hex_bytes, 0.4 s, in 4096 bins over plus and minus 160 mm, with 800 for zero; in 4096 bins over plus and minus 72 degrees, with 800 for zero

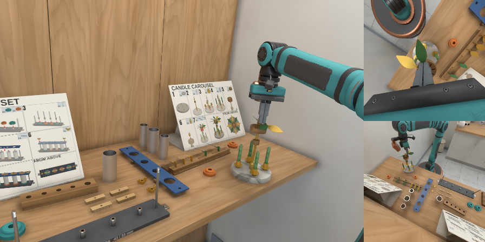R 309 286 933, -1 100 -7, -100 -1 4, 1. Camera 517, 3 32 95, 100 -8 0

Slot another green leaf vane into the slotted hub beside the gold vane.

7F17FD82D800800800FFF
